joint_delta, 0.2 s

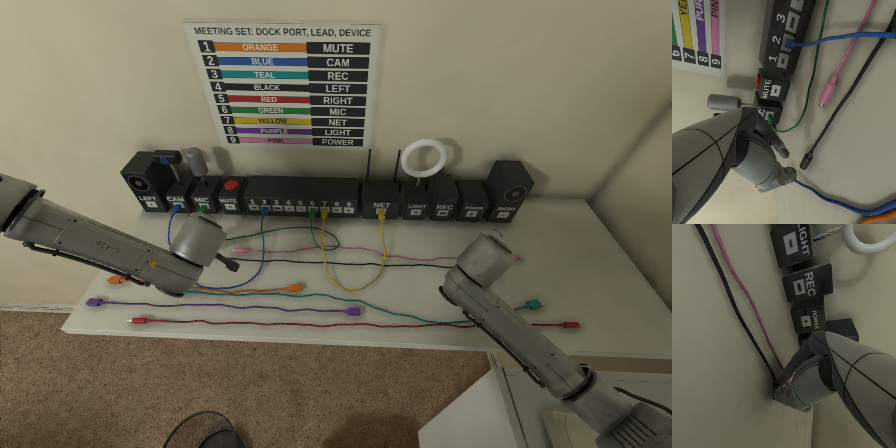R joints 12 35 -31 109 -15 -90 25, 567 -403 16, -3 -64 -77, 100 -4 0, 0, tips 17 39 135, 17 62 136, 7 48 71, -11 46 63. L joints 80 59 -124 117 19 -80 91, 602 362 44, 4 64 -77, -100 5 0, 7, tips 16 -34 135, 17 -67 136, 7 -47 80, -11 -43 71. Torso joints 884. Base. Head 0 47. Camera 136 0 632, 68 0 -73, 0 -100 0

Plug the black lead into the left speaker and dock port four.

Rt501507498i501492498m500500499r500500500 L487489501487491503504501t500501500i500500500m500500500r500500499 B500500500 E500500
